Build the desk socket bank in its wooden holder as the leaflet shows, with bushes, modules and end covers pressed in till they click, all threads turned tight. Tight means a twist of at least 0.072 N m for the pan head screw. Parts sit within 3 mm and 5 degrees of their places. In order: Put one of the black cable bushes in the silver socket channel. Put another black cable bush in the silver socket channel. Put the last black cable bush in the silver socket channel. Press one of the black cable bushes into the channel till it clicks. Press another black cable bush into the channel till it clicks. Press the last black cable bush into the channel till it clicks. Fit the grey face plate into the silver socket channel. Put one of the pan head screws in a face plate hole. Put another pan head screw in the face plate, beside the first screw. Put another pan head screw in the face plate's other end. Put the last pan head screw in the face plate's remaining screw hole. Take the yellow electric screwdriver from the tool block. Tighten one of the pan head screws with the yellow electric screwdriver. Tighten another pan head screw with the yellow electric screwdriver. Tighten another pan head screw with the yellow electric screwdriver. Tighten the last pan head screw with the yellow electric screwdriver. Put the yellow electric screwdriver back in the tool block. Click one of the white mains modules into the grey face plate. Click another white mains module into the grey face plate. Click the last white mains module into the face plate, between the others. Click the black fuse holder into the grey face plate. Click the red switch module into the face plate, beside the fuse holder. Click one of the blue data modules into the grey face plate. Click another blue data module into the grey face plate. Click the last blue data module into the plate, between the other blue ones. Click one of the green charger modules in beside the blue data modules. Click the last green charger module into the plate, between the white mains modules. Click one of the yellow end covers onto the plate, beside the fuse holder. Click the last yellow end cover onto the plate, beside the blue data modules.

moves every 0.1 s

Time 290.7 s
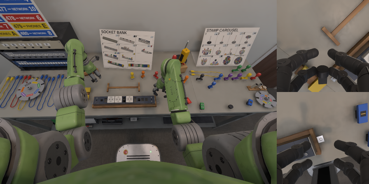C561 R542668342500600500596500474039t518472646i518527647m482527647r482472647e550619266 L429666374513599499575489435015t519515646i518485646m482483647r482517647e440600299

L490493532500465511500
L491495529500467511500m500516495
L494496520500478508500m500516494
L499498508501491504500r500483493
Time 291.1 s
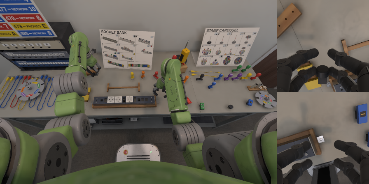C561 R541668342500600500596500474039t518472646i518527647m482527647r482472647e550618266 L425664384501600499595499468015t519515646i518485646m482483647r482517647e440593309

L501499500501498502500
Lm500517494
Lr500482493
Lm500517493
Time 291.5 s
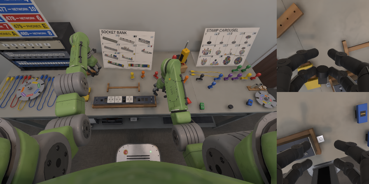C561 R542668342500600500596500474039t518472646i518527647m482527647r482472647e550619266 L425664385500600500595500468015t519515646i518485646m482483647r482517647e441594309

L500500499
L500503499506500498500m500518493
L500505498512500495500r500481493
L500507495516500494500
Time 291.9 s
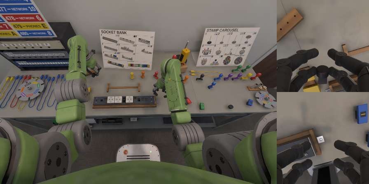C561 R541668342500600500596500474039t518472646i518527647m482527647r482472647e550618266 L425666384504599511595500468015t519515646i518485646m482483647r482517647e440598303

L499507496517500494500r500481492
L499508496517500494500m500519492
L500508498518500495500r500480492
L500509498518500495500
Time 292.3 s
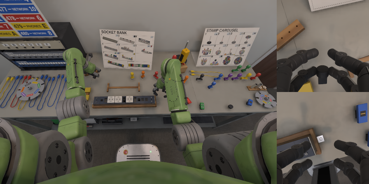C561 R542668343500600500596500474039t518472646i518527647m482527647r482472647e550619267 L425669385511593535595500468015t519515646i518485646m482483647r482517647e440609290

L500509497517500494500
L500508497517500494500r500480491
L500508497517500494500
L500508497518500494500m500520491r500479491
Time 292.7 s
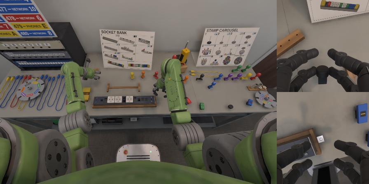C561 R542668343500600500596500474039t518472646i518527647m482527647r482472647e550619267 L425672385519581556595500468015t519515646i518485646m482483647r482517647e441618279

L500508498518500494500
L500509498518500495500
L500509498517500495500
L500509498517500494500m500521491r500479491
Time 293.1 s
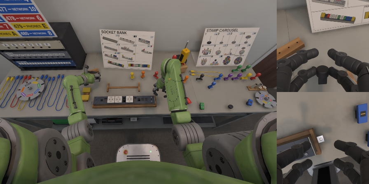C561 R542668343500600500596500474039t518472646i518527647m482527647r482472647e550619267 L425675385525563574595500468015t519515646i518485646m482483647r482517647e442625270

L500509498518500494500
L500509498518500494500r500478491
L501509498518500494500
L500509498518500494500r500478490
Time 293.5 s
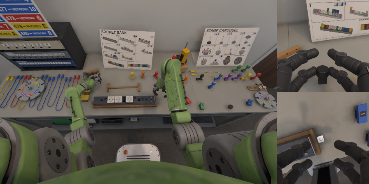C561 R542668343500600500596500474039t518472646i518527647m482527647r482472647e550619267 L425679385529540587595500468015t519515646i518485646m482483647r482517647e442632265

L500509498517500495500m500522490
L500509499512500497500
L500512499r500477490
L500513499
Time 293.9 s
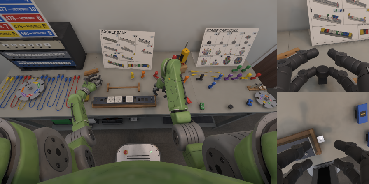C561 R542668343500600500596500474039t518472646i518527647m482527647r482472647e550619267 L425683385531527591595500468015t519515646i518485646m482483647r482517647e441636266

L501513498m500523490
L501511499
L501508499
L501504499r500476489
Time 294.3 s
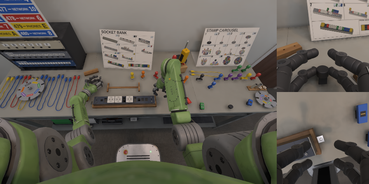C561 R542668343500600500596500474039t518472646i518527647m482527647r482472647e550619267 L425688385531527591595500468015t519515646i518485646m482483647r482517647e440637267

hold
hold
L501501499t500502500i500498500m500522490r500478489
Lt500508500i500492500m500516491r500484491
L500501499t500512500i500488500m500509493r500490492
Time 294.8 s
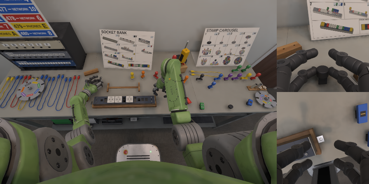C561 R542668343500600500596500474039t518472646i518527647m482527647r482472647e550619267 L425688385531527591595500468020t519518647i518482646m482483646r482517646e440637268

L500500499t500510500m500507493r500492493
Li500494500m500505495r500494495
Lm500504497r500497497
Lm500502499r500499499
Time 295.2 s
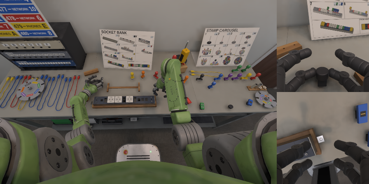C561 R542668343500600500596500474039t518472646i518527647m482527647r482472647e550619267 L425689385531527591595500468040t519528647i518473646m482482643r482517642e440637268

Lm500501500r500501500
Lm500499501r500502501
Lm500497502r500503502
Lm500495502r500505503
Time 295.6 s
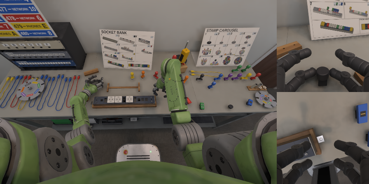C561 R542668343500600500596500474039t518472646i518527647m482527647r482472647e550619267 L425689385531527591595500468040t519528647i518472646m482480644r482520643e440637268

L501496499m500493503r500507503
L501484499m500493502r500506502e504502493
L501472499499500500500r500504501e506500489
L501473500493500502500e506497492
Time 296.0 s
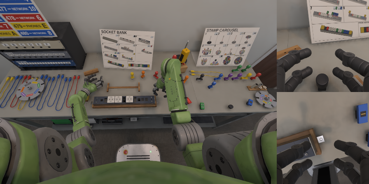C561 R542668343500600500596500474039t518472646i518527647m482527647r482472647e550618267 L425683384530528591595500468040t519528647i518472646m482473646r482527646e442637265

L501482500487500504500e503492498
L500488500484500505500r500501500
L500489500483500506500
L501490500483500506500
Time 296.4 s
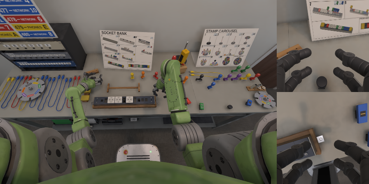C561 R542670343500600500596500474039t518472646i518527647m482527647r482472647e550619267 L425679385528548583595500468040t519528647i518472646m482472646r482528646e443635265

L501490500483500506500
L500490501483500505500
L500490501482500505500
L501489501482500506500
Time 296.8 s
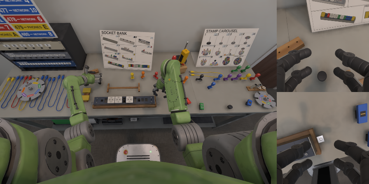C561 R542669343500600500596500474039t518472646i518527647m482527647r482472647e550619267 L425676385523568569595500468040t519528647i518472646m482472646r482528646e442629271

L501490500483500506500
L501490501483500506500
L501490500482500506500
L501489501482500506500
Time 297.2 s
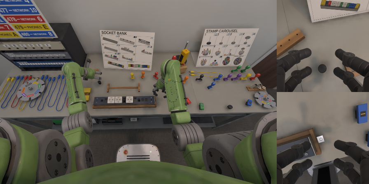C561 R542669343500600500596500474039t518472646i518527647m482527647r482472647e550619267 L425673385517585550595500468040t519528647i518472646m482472646r482528646e441621280

L501490501483500506500
L501490501483500506500
L501491501482500505500
L501491501482500505500
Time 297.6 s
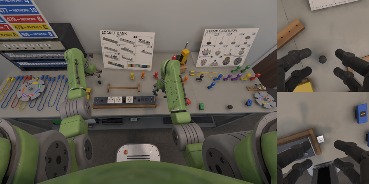C561 R542669343500600500596500474039t518472646i518527647m482527647r482472647e550619266 L425670385509596527595500469040t519528647i518472646m482472646r482528646e440612293

L501490501483500506500
L501490500483500506500
L502491500484500505500
L501493500490500504500
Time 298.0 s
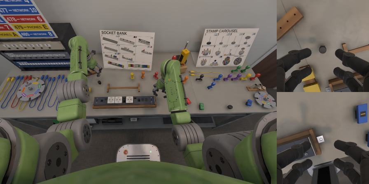C561 R542669342500600500596500474039t518472646i518527647m482527647r482472647e550619266 L425666384502600503595500469040t519528647i518472646m482472646r482528646e440599307

hold
hold
hold
hold
